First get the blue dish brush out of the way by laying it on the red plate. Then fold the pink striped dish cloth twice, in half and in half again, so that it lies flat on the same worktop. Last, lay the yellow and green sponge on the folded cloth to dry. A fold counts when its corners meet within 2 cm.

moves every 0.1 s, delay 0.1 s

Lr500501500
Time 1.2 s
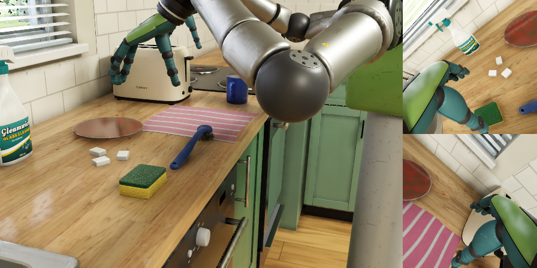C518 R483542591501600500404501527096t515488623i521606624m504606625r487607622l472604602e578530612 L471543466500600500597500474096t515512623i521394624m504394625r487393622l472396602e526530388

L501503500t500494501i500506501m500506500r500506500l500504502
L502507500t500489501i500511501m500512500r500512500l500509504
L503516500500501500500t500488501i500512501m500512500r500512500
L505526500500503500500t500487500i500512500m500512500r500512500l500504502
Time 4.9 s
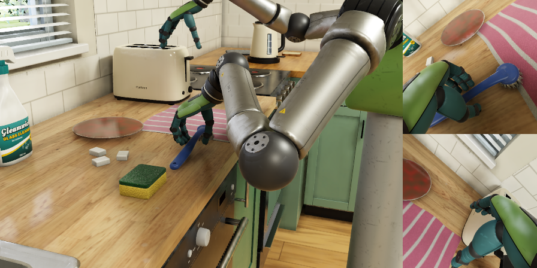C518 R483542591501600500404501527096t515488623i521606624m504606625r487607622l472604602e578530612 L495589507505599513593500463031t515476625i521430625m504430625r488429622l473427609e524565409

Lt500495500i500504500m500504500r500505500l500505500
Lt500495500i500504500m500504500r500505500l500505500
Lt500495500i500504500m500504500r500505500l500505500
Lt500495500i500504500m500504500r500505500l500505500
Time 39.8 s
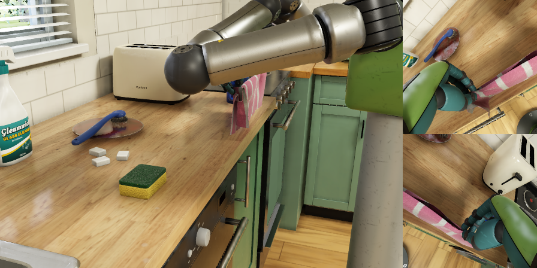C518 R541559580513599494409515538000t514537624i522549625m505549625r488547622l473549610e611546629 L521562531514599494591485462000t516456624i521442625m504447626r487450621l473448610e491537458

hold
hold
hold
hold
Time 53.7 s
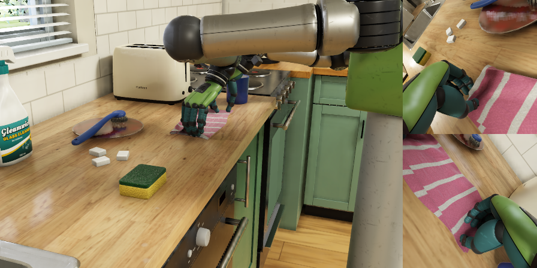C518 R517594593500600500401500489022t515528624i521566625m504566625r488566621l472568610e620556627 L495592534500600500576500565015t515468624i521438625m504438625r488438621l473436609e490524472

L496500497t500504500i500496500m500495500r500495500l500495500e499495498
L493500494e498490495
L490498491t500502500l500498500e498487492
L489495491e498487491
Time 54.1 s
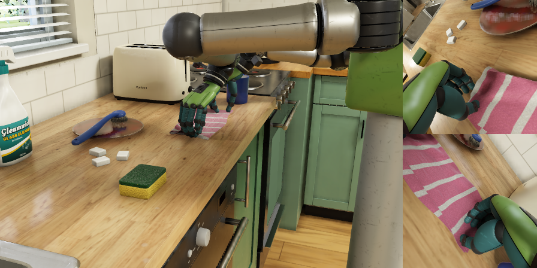C518 R517594593500600500401500489023t515528624i521566625m504566625r488566621l472568610e620556627 L493592532500600500576500565023t515472624i521434625m504434625r488434622l473432609e490521470

L492486494e499481493
R500501500 L496479497t500503500i500497500m500497500r500497500l500497500e499475497
R500497500 L498479502500504500500t500509500i500491500m500492500r500491500l500491500e500478498
R500491500t500496500i500503500m500503500r500503500l500503500 L498485504500510500500t500511500i500489500m500490500r500489500l500489500
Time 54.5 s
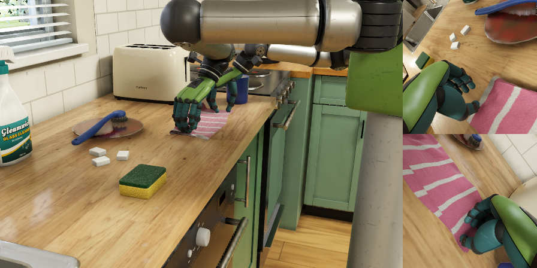C518 R517594593500600500401500489022t515528624i521566625m504566625r488566621l472568610e620556627 L490585530500600500577500564027t515474624i521432625m504432625r488432622l473430609e489512468

R500480500500499500500t500490500i500508500m500508500r500509500l500509500 L499489507500514500500
R500472499500498500500t500489500i500511500m500511500r500512500l500511500 L500490508500516500500
R501471498500492500500 L499491510500518500500
R501474497500487500500r500504500 L499492509500517500500
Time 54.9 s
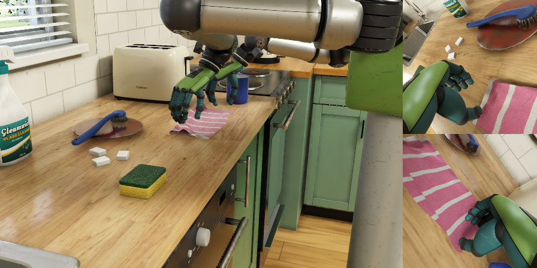C518 R517583592500600500401500484044t515517625i521576625m504576625r488577621l472578610e618551628 L490580534500600500590500543046t515483624i521422625m504423625r487422622l473420609e489508466

R501480497500487500500 L499492508500515500500
R501487497500490500500 L499493507500513500500
R500493498 L500496504500508500500
Le500496500
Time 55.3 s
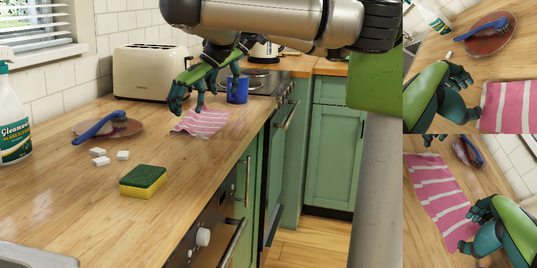C518 R518577591500600500405500470046t515516624i521577625m504577625r488578621l472579610e617548629 L489577536500600500596500526046t515483624i521422625m504423625r487422622l473420609e489506464

hold
hold
R500501499500498500500 L500501503500506500500
R499501497500496500500 L499501506500513500500
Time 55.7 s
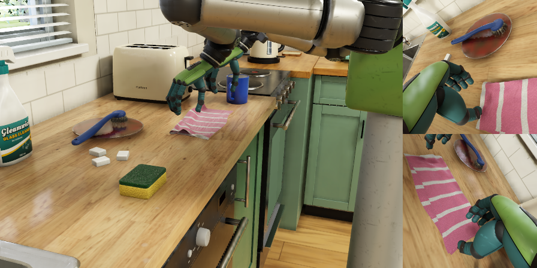C518 R517577591500600500405500469046t515516624i521577625m504577625r488578621l472579610e616548629 L490577536500600500597500525046t515483624i521422625m504423625r487422622l473420609e489505464

R498501495500493500500 L498501507500517500500
R498501494500491500500 L498501507500518500500
R498502493500491500500 L499501508501519500500
R497502492500491500500 L499501508501519500500e500496490
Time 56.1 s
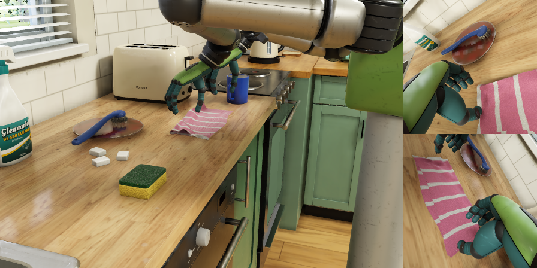C518 R517577589500600500409500459046t515516624i521577625m504577625r488578621l472579610e614548629 L489578540500600499600500499046t515483624i521422625m504423625r487422622l473420609e489505460

R497502492500490500500 L498501508500518500500
R498502493500490500500 L498501508500519500500
R498502494500490500500 L498501508500519499500
R498502492500490500500 L499501507500518499500
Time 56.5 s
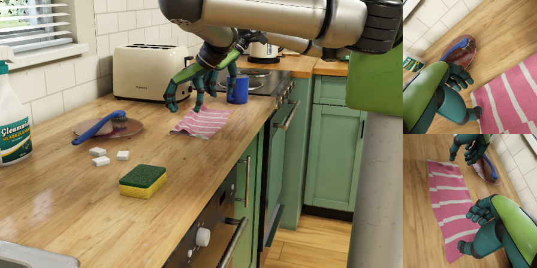C518 R516578586500600500416500446046t515516624i521577625m504577625r488578621l472579610e611549628 L488578543499600500596500471046t515483624i521422625m504423625r487422622l473420609e489504456

R498502493500491500500 L499501508501518500500
R497502493500491500500 L498501507501519500500e501498490
R497502493500490500500 L498501507500519500500
R498502493500490500500 L498501508500518500500
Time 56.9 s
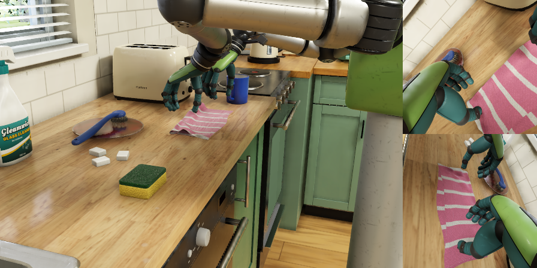C518 R514579582500600500424500434046t515516624i521577625m504577625r488578621l472579610e608549626 L488579547500600500584500446046t515483624i521422625m504423625r487422622l473420609e489504452

R498502493500491500500 L499501508501518500500
R497502492500491500500 L499501507501518500500
R498502493500490500500 L498501507500518500500
R498502493500490500500 L498501508500519500500e501496498
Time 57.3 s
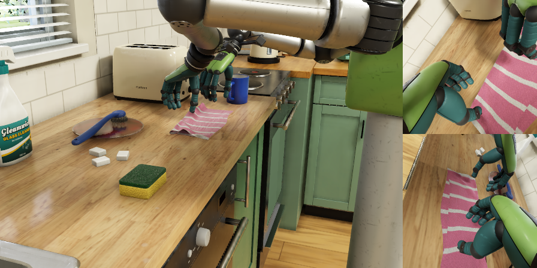C518 R513580579500600500435500424046t515516624i521577625m504577625r488578621l472579610e604550624 L487579550500600500566500425046t515483624i521422625m504423625r487422622l473420609e490504450

R498502493500491500500 L498500508501519500500e501495500
R498502493500491500500 L498500508501519499500
R498502493500490500500 L498501508500518500500
R497502493500490500500 L498501508500518500500
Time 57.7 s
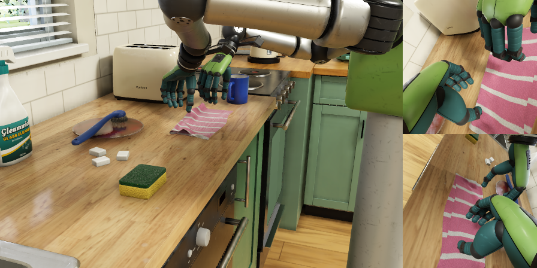C518 R513581576500600500447500415046t515516624i521577625m504577625r488578621l472579610e600550622 L486579554500600500542500409046t515483624i521422625m504423625r487422622l473420609e490503451

R497502492500492500500 L499501508500519500500
R497503492500493500500e491497496 L499501508500519500500
R497503490500494500500 L499502508500518500500
R496504487500494500500 L500502509500518500500
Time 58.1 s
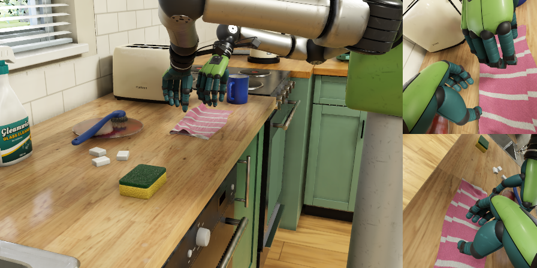C518 R511582573500600500457500410046t515516624i521577625m504577625r488578621l472579610e596549620 L486580557500600500515500401046t515483624i521422625m504423625r487422622l473420609e489503453

R496506485500494500500 L501505512500517500500
R495506485500494500500 L502507517500516500500
R496505487500494500500 L504508522500517500500
R497504490500495500500 L505509523500518501500e499518525
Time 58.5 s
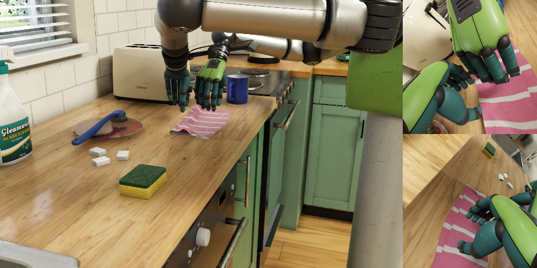C518 R509584567500600500466500406046t515516624i521577625m504577625r488578621l472579610e592550616 L487582563500600500490500401046t515483624i521422625m504423625r487422622l473420609e489511460

R498503494 L505508519500515501500e500514522
R498502496500499500500 L504505513500511500500e501511516
R499501497500499500500 L502503506501506500500
R500500499 L500501502
